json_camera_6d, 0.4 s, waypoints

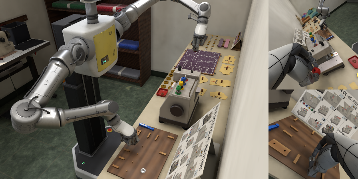R -25 271 1121, 4 83 56, 90 21 -38, 6, tips 17 36 123, 18 67 124, 7 48 68, -11 46 60. L 382 -255 1378, 4 83 55, 32 -53 78, 14, tips 16 -34 133, 26 -64 135, 7 -64 135, -11 -46 60. Base. Camera 894, -4 -83 -55
{"right": {"position": [-0.025, 0.271, 1.121], "rotation": [0.430, -0.519, 0.738, 0.902, 0.207, -0.380], "gripper": 0.006, "thumb": [0.017, 0.036, 0.123], "index": [0.018, 0.067, 0.124], "middle": [0.007, 0.048, 0.068], "ring": [-0.011, 0.046, 0.060]}, "left": {"position": [0.382, -0.255, 1.378], "rotation": [-0.948, -0.143, 0.285, 0.317, -0.535, 0.784], "gripper": 0.014, "thumb": [0.016, -0.034, 0.133], "index": [0.026, -0.064, 0.135], "middle": [0.007, -0.064, 0.135], "ring": [-0.011, -0.046, 0.060]}, "base": [0.000, 0.000, 0.000]}

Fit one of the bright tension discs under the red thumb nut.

{"right": {"position": [-0.002, 0.211, 1.082], "rotation": [0.430, -0.514, 0.742, 0.901, 0.195, -0.387], "gripper": 0.000, "thumb": [0.017, 0.047, 0.119], "index": [0.020, 0.055, 0.119], "middle": [0.007, 0.048, 0.068], "ring": [-0.011, 0.046, 0.060]}, "left": {"position": [0.382, -0.255, 1.377], "rotation": [-0.948, -0.145, 0.284, 0.317, -0.533, 0.785], "gripper": 0.000, "thumb": [0.010, -0.045, 0.130], "index": [0.025, -0.059, 0.133], "middle": [0.007, -0.058, 0.133], "ring": [-0.012, -0.046, 0.060]}, "base": [0.000, 0.000, 0.000]}
